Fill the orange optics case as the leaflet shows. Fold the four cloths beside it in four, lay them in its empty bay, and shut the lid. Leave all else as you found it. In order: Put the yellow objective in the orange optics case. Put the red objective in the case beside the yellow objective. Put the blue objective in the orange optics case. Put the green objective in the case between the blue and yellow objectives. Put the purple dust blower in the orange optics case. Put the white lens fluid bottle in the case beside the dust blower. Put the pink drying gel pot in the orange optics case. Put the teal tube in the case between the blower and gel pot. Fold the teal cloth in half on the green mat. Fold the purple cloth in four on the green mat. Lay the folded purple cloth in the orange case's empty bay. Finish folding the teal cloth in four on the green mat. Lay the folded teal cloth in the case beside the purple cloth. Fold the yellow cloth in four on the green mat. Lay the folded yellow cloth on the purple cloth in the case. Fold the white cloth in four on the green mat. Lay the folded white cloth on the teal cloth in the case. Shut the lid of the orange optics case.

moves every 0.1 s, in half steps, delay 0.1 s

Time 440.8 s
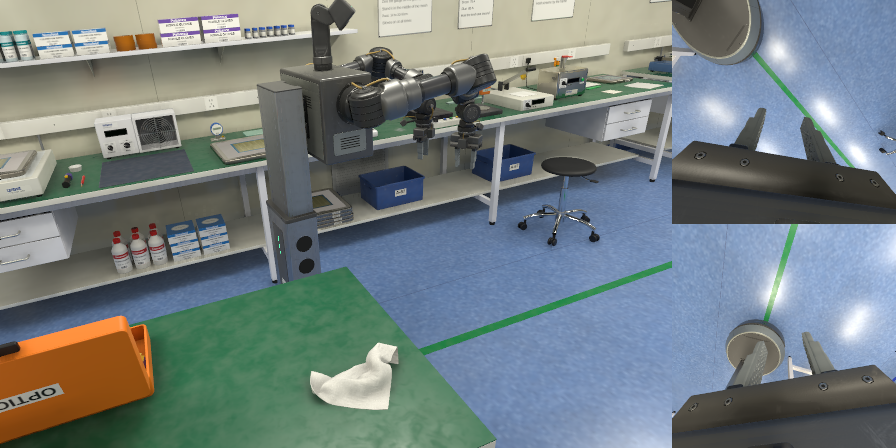C525 R619657695500600500582500443050e610560640 L585657735500600500552500585049e544563773

B546500500
B540500501
B533500500
B526500500
B520500500
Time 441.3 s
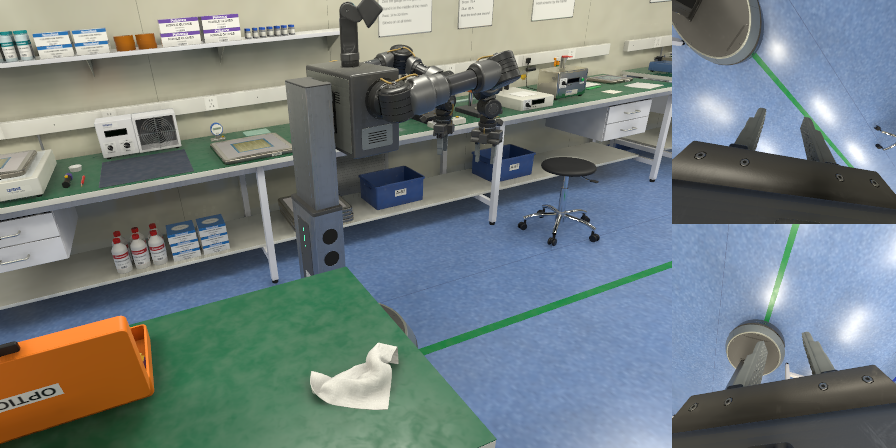C525 R640657706500600500582500443050e631560651 L606657746500600500552500585049e565563784

B512500500
hold
B501500498
B503500495
B505500490
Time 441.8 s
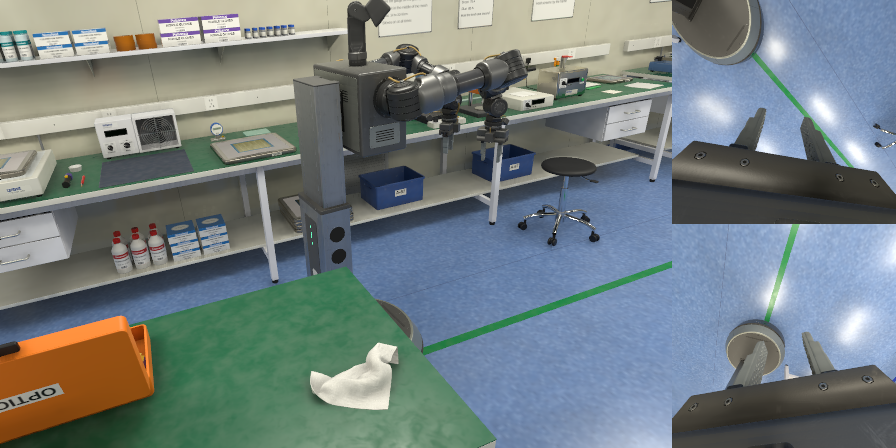C525 R645657708500600500582500443050e636560653 L611657748500600500552500585049e571563786

B508500485
B510500480
B512500476
L500500498 B514500472
B516500469
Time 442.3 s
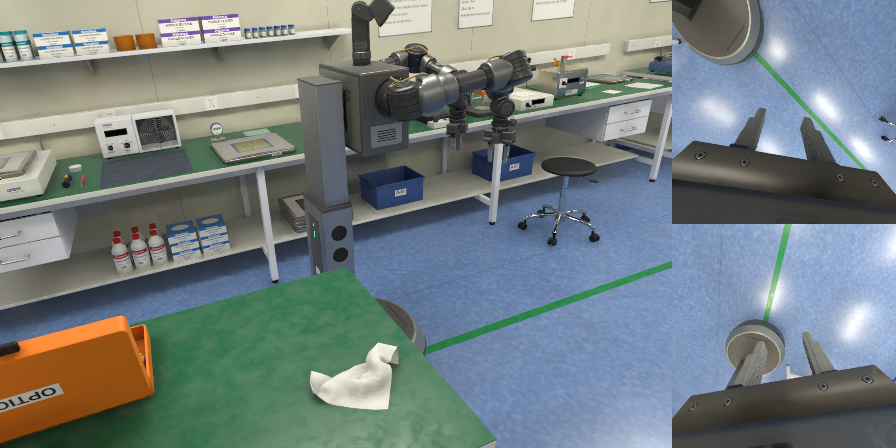C525 R651657701500600500579500438050e639560647 L620657743500600500557500582049e582563784

R500500498 L500500498 B519500464
B521499460
B523499456
L502500498 B524499454
B527499450
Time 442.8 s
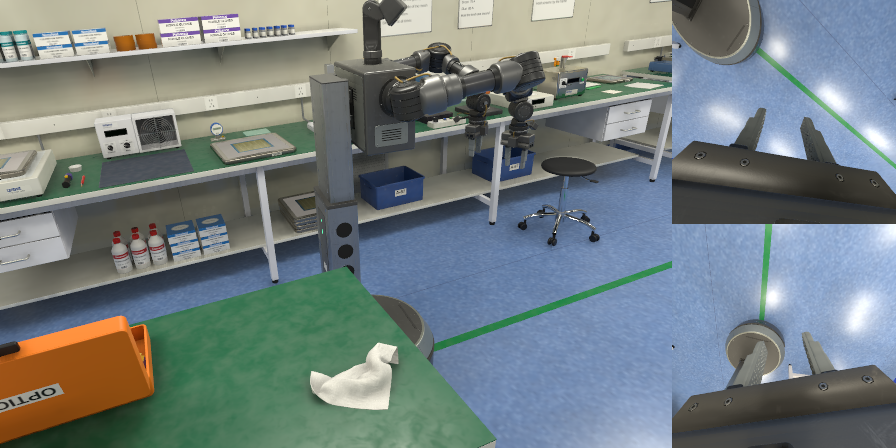C525 R662656686500600500570500429050e644560632 L636657732500600500567500574049e606563776

B528499446
L502500498500502500500 B530498442
B532498438
B533498438
R500500496 B535498434
